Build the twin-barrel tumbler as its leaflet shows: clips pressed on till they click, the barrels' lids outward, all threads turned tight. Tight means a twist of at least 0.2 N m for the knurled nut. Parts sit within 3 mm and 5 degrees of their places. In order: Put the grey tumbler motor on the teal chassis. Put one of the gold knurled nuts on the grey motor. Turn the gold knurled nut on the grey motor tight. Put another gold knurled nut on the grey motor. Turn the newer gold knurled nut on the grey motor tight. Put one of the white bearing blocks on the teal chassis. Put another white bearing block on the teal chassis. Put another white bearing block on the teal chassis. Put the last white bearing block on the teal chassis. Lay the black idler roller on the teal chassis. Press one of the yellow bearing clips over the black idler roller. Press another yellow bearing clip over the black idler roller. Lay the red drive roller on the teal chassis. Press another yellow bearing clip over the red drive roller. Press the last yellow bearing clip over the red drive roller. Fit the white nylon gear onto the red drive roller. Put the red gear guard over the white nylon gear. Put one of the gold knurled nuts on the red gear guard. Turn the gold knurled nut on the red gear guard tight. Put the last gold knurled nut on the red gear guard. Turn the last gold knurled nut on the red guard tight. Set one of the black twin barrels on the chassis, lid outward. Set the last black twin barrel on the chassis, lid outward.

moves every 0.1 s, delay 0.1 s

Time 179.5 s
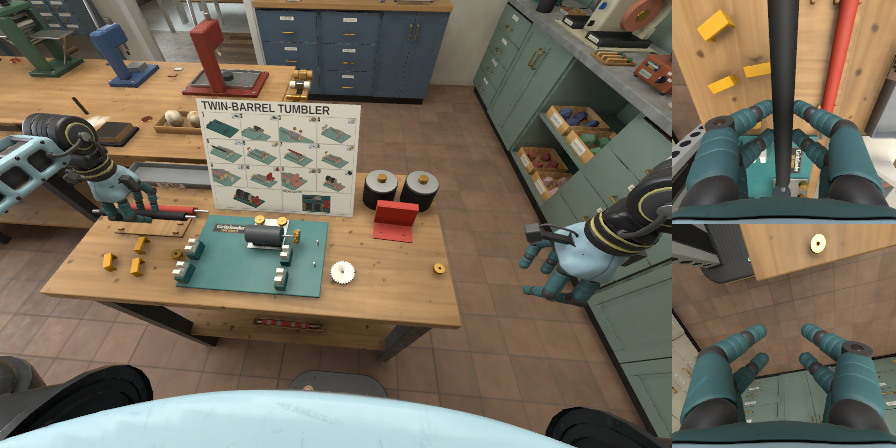C554 R591602295500600500528500596035t519474631i519526631m481526631r481474631e629550228 L384618343499600501507500600016t518515631i519483631m481483631r481515631e379558266

L560498469
L560499468
L560499468
L560499468
L561500469
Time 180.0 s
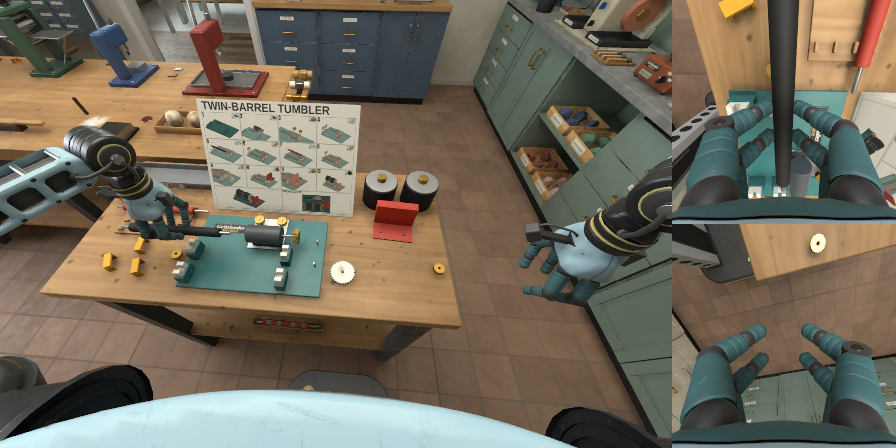C554 R591602295500600500528500596035t519474631i519526631m481526631r481474631e629550228 L408618330499600501507499600016t518515631i519483631m481483631r481515631e377556261

L560501469
L556506471500501499500
L551511473
L536516480
L522517488
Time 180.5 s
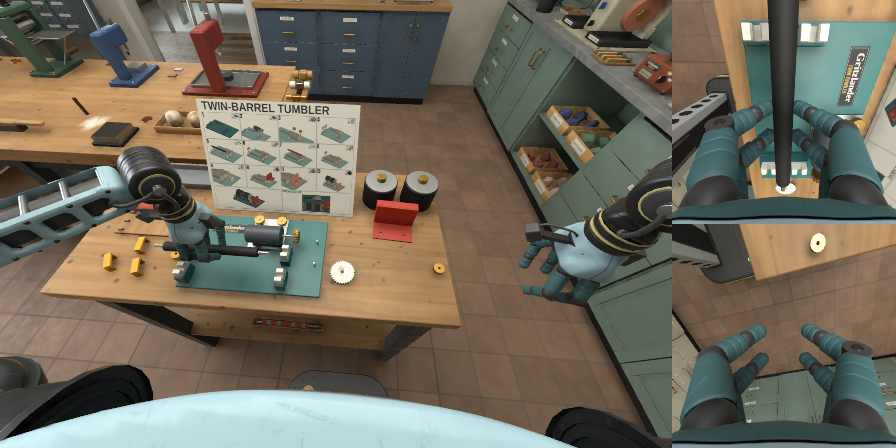C554 R591602295500600500528500596035t519474631i519526631m481526631r481474631e629550228 L432620318499600501508499600016t518515631i519483631m481483631r481515631e378560264

L509512494
hold
hold
hold
L500499499
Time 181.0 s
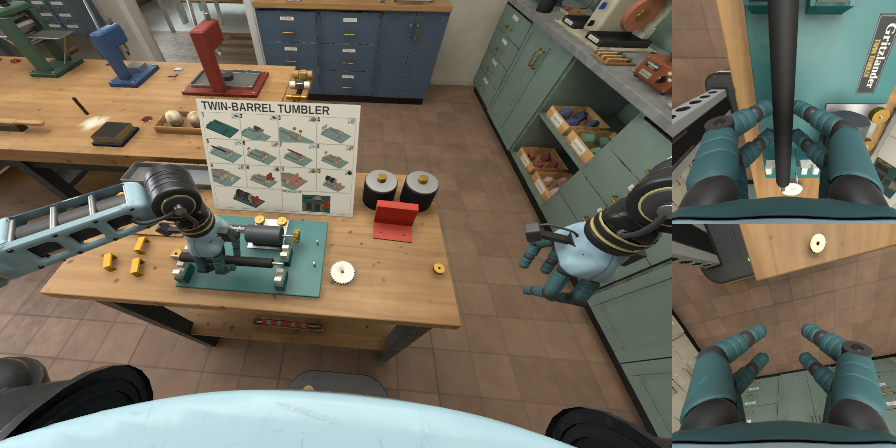C554 R591602295500600500528500596035t519474631i519526631m481526631r481474631e629550228 L438624315500600500508500600016t518515631i519483631m481483631r481515631e379563266

hold
hold
Lt500485494i500525488r500478490
hold
L500499499
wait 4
L499499499
hold
hold
hold
L500502495
L500504491
L499506488
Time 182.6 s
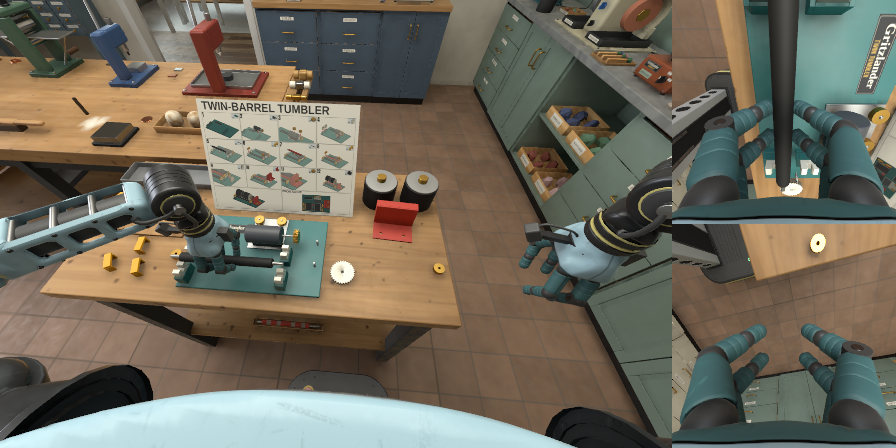C554 R591602295500600500528500596035t519474631i519526631m481526631r481474631e629550228 L438625315500600500508500600016t518515631i519483631m481483631r481515631e379563266

L499506488
L499506491
L499506495
L500505498
L500504499
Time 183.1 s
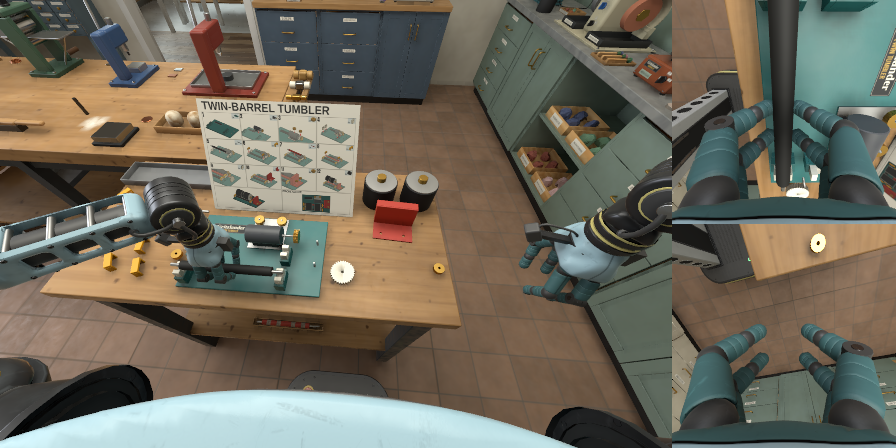C554 R591602295500600500528500596035t519474631i519526631m481526631r481474631e629550228 L438628312500600500508500600016t518515631i519483631m481483631r481515631e378562264

L500503499
L500503499
L500503499
L500504499
L500506499
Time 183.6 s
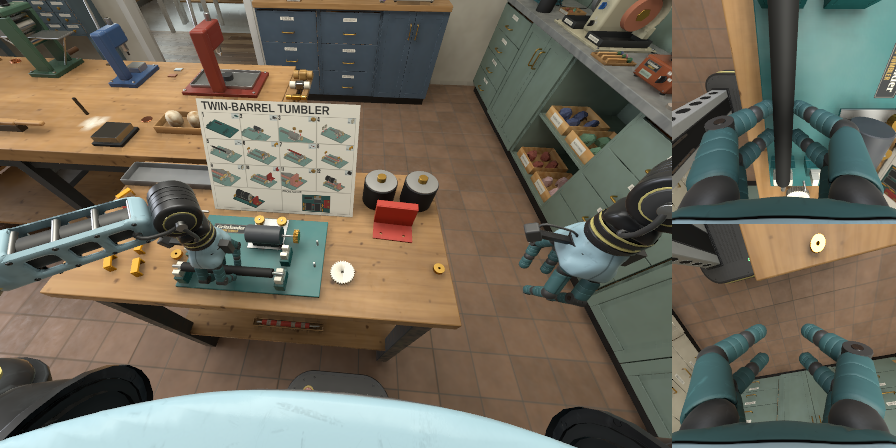C554 R591602295500600500528500596035t519474631i519526631m481526631r481474631e629550228 L438630312500600500508500600016t518515631i519483631m481483631r481515631e378563264

L500508499
L500507499
hold
hold
hold
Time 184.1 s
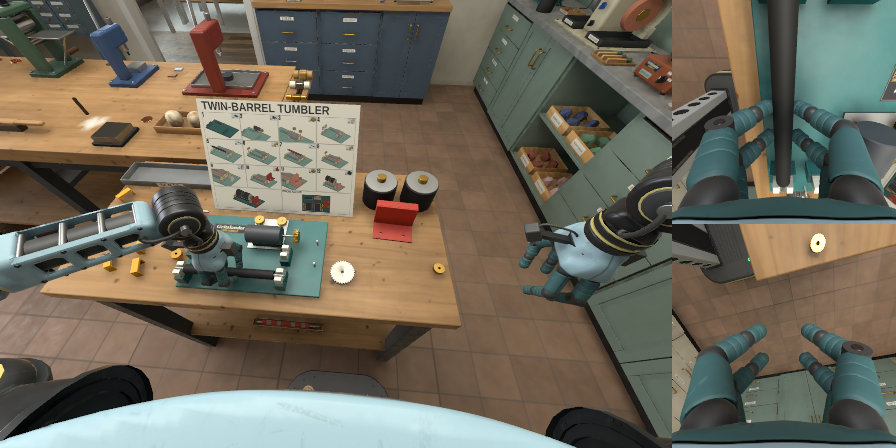C554 R591602295500600500528500596035t519474631i519526631m481526631r481474631e629550228 L438632312500600500508499600016t518515631i519483631m481483631r481515631e379564265

Lt500493498i500513495m500513495r500489496
Lt500499500i500499500m500499500r500500501
Lt500502500i500498500m500498500r500502500
Lt500504500i500496500m500496500r500504500
hold
hold
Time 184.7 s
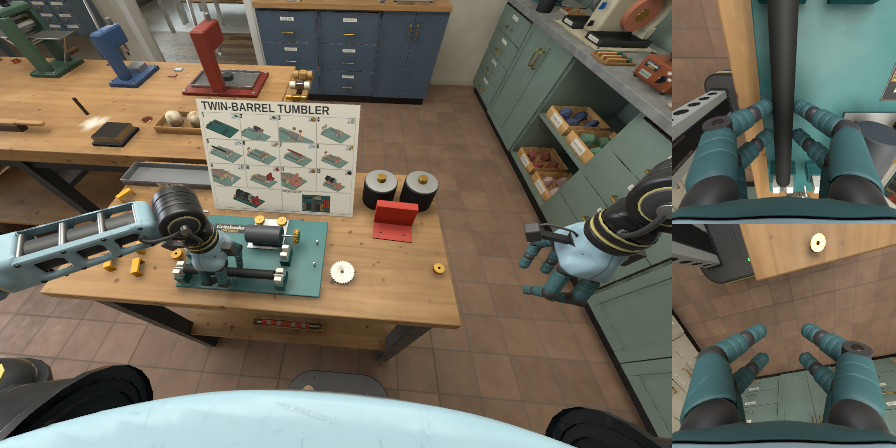C554 R591602295500600500528500596035t519474631i519526631m481526631r481474631e629550228 L438632312500600500508500600021t518518631i519480631m481481631r481518631e379564264

Lt500502500i500499500m500499500
Lr500501500
L499497499
L499493499r500501500
L500486499
L500479499
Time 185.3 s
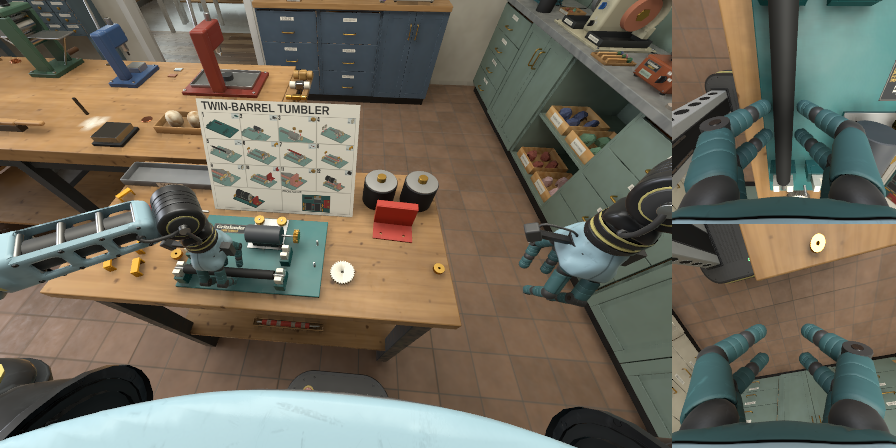C554 R591602295500600500528500596035t519474631i519526631m481526631r481474631e629550228 L437631312500600500508500600026t518521631i519479631m481479631r481521631e379563264

L500476499
L500478499
L500484499
hold
hold
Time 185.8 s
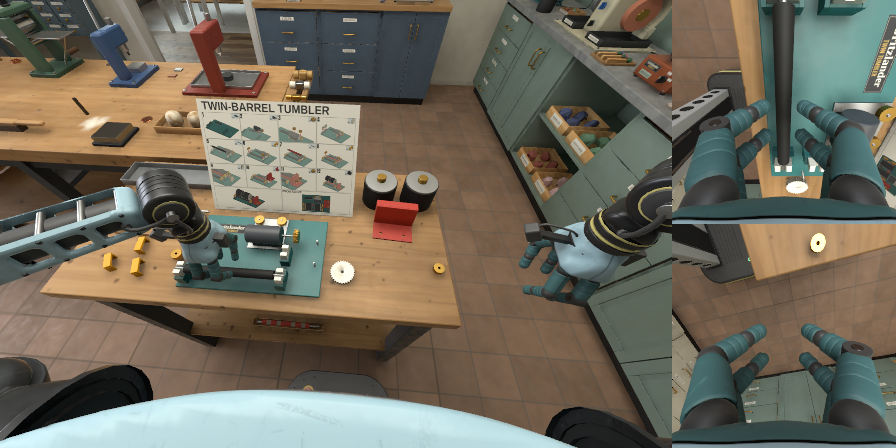C554 R591602295500600500528500596035t519474631i519526631m481526631r481474631e629550228 L438623312500600501508499600026t518521631i519479631m481479631r481521631e378561264

hold
hold
L492496501501505500500
L483493505501512500500
L468490510500522500500
L456489515500530500500
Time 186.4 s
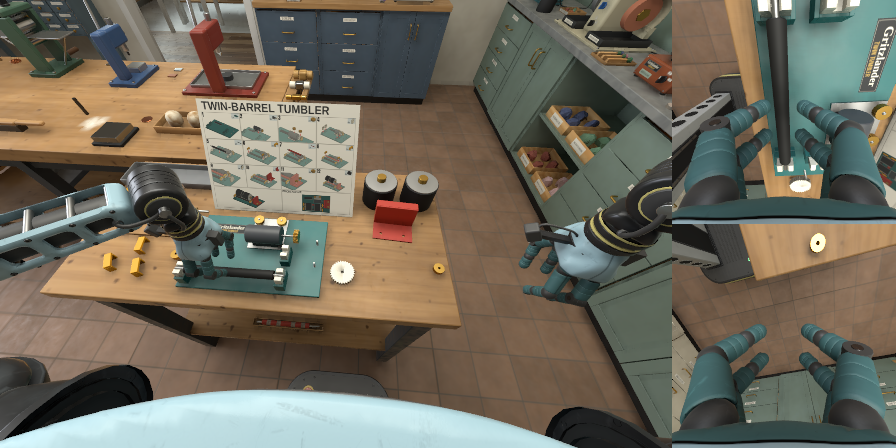C554 R591602295500600500528500596035t519474631i519526631m481526631r481474631e628550228 L434621313500600501516499599026t518521631i519479631m481479631r481521631e377559262

L444492519500534500500
L438495521500535501500
L434498521500535501500
L434499522500535501500i500501500
L434499522501536501500
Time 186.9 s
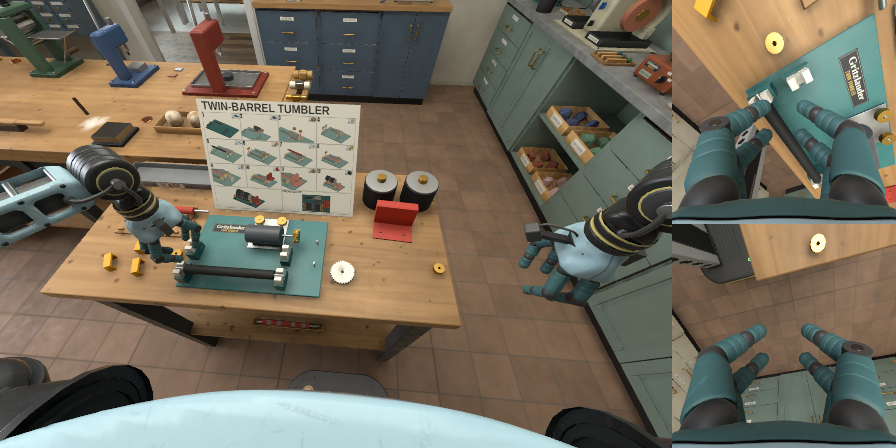C554 R591602295500600500528500596035t519474631i519526631m481526631r481474631e629550228 L411619321501600500560500580026t518521631i519479631m481479631r481521631e375553255

L433499522501536501500
L433500522501537501500
L434502521500537501500
L439509520500536501500
L446516518501533501500
